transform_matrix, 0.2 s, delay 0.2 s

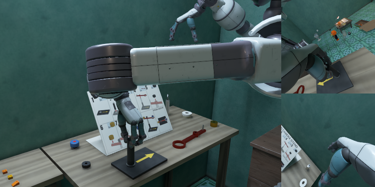R 593 -383 467, 0 0 -100, 100 0 0, 119, tips 21 -14 152, 34 130 154, 9 130 155. L 543 250 126, 0 -1 -100, 97 -24 0, 22, tips 22 -36 153, 34 -77 155, 8 -78 154. Camera 33 1043 627, 48 -82 -31, -86 -51 1
right matrix: 0.001 1.000 0.000 0.593 1.000 -0.001 0.001 -0.383 0.001 0.000 -1.000 0.467; gripper: 0.119; thumb: 0.021 -0.014 0.152; index: 0.034 0.130 0.154; middle: 0.009 0.130 0.155
left matrix: 0.241 0.971 -0.004 0.543 0.971 -0.241 -0.010 0.250 -0.011 -0.001 -1.000 0.126; gripper: 0.022; thumb: 0.022 -0.036 0.153; index: 0.034 -0.077 0.155; middle: 0.008 -0.078 0.154

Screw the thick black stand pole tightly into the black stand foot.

right matrix: 0.000 1.000 0.000 0.592 1.000 0.000 0.002 -0.382 0.002 0.000 -1.000 0.467; middle: 0.008 0.130 0.155
left matrix: 0.276 0.961 0.002 0.543 0.961 -0.276 0.005 0.250 0.006 0.000 -1.000 0.126; gripper: 0.025; thumb: 0.021 -0.034 0.153; index: 0.034 -0.080 0.155; middle: 0.008 -0.081 0.154
